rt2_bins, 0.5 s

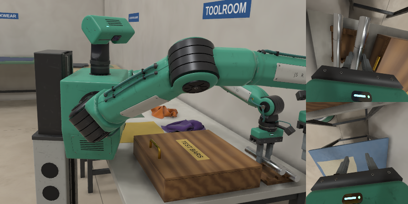R 694 -382 1068, 1 0 -100, 95 32 1, 52. L 684 -88 918, 0 0 -100, -95 -31 0, 28. Base. Camera 245 -1106 1378, 1 97 -24, 100 0 4

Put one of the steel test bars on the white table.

0 128 128 128 128 128 128 134 117 137 170 128 128 128 214 128 128 128
